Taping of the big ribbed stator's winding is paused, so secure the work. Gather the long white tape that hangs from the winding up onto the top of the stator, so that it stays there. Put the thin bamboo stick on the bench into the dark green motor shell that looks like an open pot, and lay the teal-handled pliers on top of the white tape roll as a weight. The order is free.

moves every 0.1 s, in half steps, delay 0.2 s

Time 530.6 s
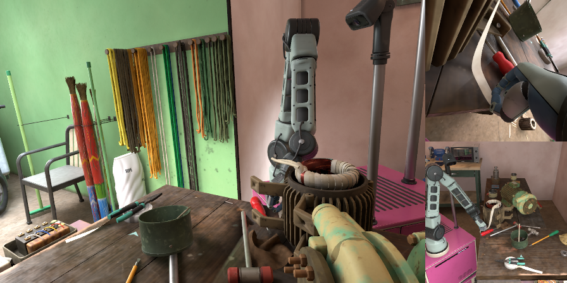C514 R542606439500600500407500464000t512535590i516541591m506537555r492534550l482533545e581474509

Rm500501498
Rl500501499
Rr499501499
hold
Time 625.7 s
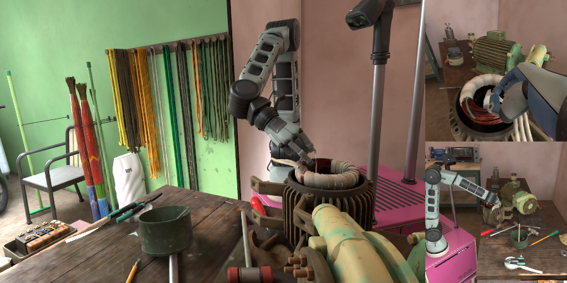C514 R555550407563578500512490401000t514533590i516544591m506538553r490572602l482535543e566473514

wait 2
R503498501500500500500
Rr500495500
Rr499496500
Rr498498501
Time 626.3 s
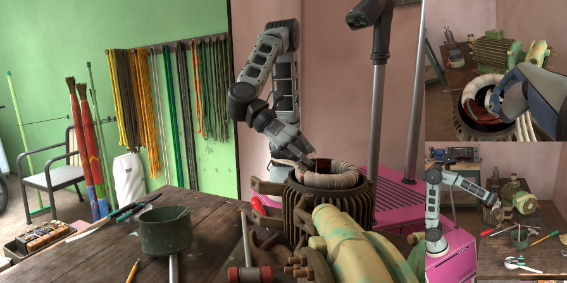C514 R555550407568573502510493401000t514533590i516544591m506538553r490572602l482535543e565473512

Rr498498501
hold
Rr499498501
Rr499498501
Rr500497501
Rr500496500
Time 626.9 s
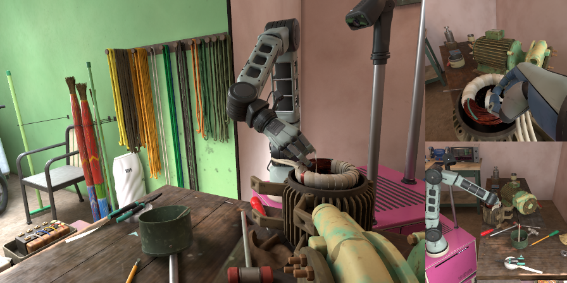C514 R555550407568573502510493401000t514533590i516544591m506538553r487567604l482535543e565473512

Rr501496500
Rr501496500
Rr501496500
Rr500496500
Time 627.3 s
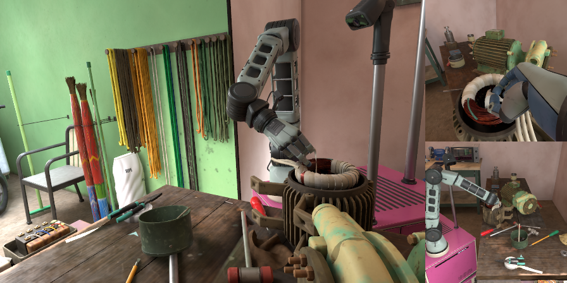C514 R555550407568573502510493401000t514533590i516544591m506538553r487562604l482535543e565473512

Rr500496500
Rr500496500
Rr501496499
Rr501496499
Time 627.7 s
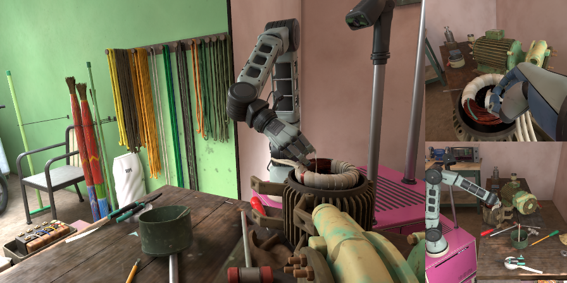C514 R555550407568573502510493401000t514533590i516544591m506538553r488557604l482535543e565473512

Rr501496499
Rr500496500
hold
Rr500496499
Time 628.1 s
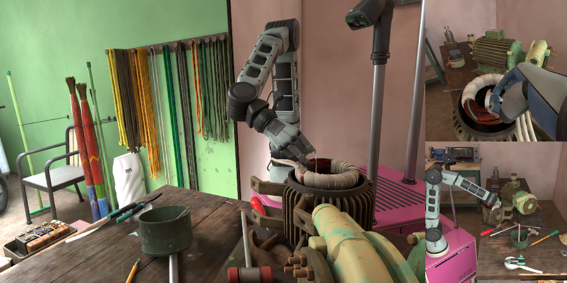C514 R555550407568573502510493401000t514533590i516544591m506538553r489552603l482535543e565473512

Rr501496499
Rr501496499
hold
hold
hold
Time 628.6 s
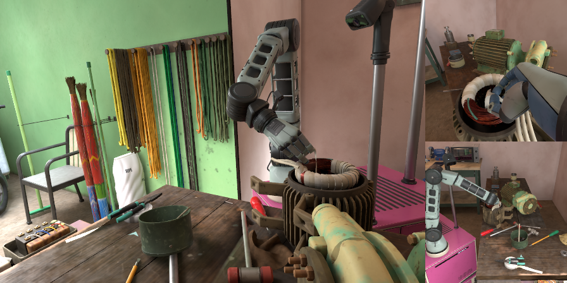C514 R555550407568573502510493401000t514533590i516544591m506538553r489547602l482535543e565473512

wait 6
Rr500498499
Rr501495498
hold
Rr501495498
Rr500495497
hold
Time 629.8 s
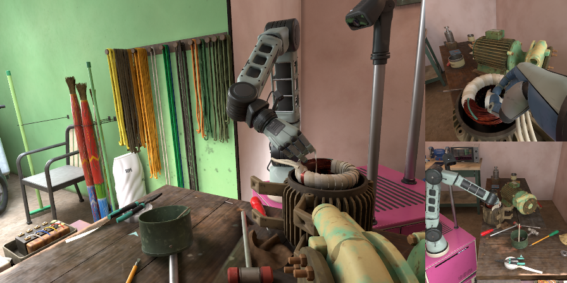C514 R555550407568573502510493401000t514533590i516544591m506538553r491542600l482535543e565473512

Rr500497498
Rr501498498
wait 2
Rr500498498
hold
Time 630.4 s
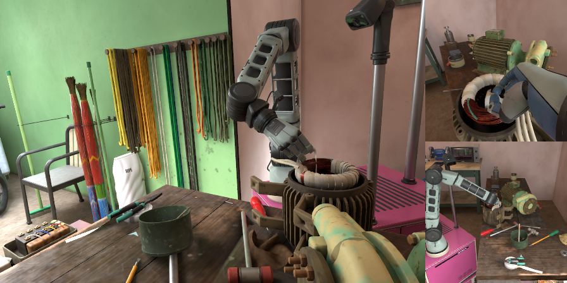C514 R555550407568573502510493401000t514533590i516544591m506538553r491537597l482535543e565473512

R501498502
Rr500498498
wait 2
Rr500499498
hold
Rr500499498
Rr501498498
hold
Rr501498498
